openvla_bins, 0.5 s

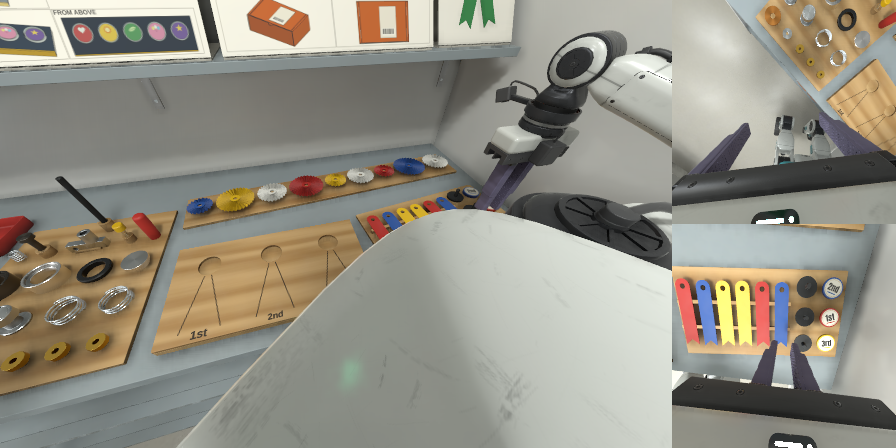R 336 -45 493, -1 69 73, 97 -17 17, 24. L -368 147 90, 1 69 72, 35 -67 65, 128. Base. Head -52 46. Camera 415, 0 -70 -72

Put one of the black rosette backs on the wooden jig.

162 141 146 126 128 128 49 128 128 128 128 128 128 255 128 128 128 128 128
